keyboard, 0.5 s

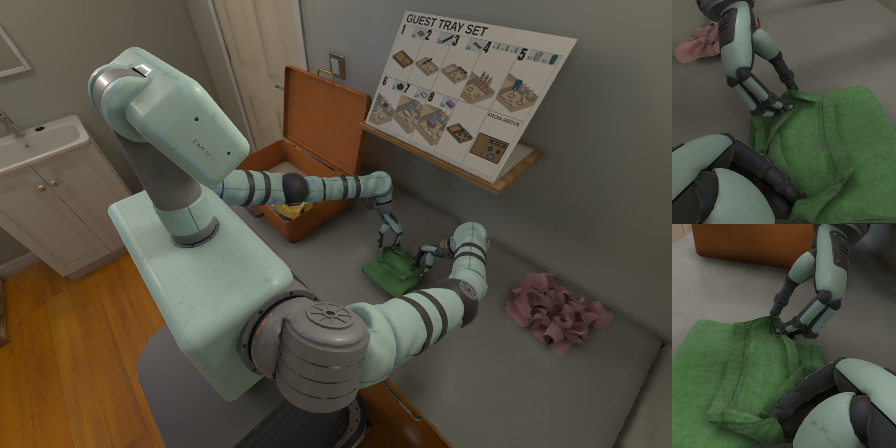R 197 793 550, -41 84 -36, -31 25 92, 14, tips 12 26 104, 18 52 105, 4 53 105. L 106 793 652, -41 84 -36, -88 -25 41, 13, tips 12 -26 104, 17 -52 105, 3 -52 105. Base. Camera 836, -5 72 69, 100 7 0

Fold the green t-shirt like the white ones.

R> d3 r2 w1 z16 thumb 0 -8 0 index 0 8 0 middle 0 11 0 L> d3 r1 w4 z13 thumb 0 7 0 index 0 -8 0 middle 0 -8 0
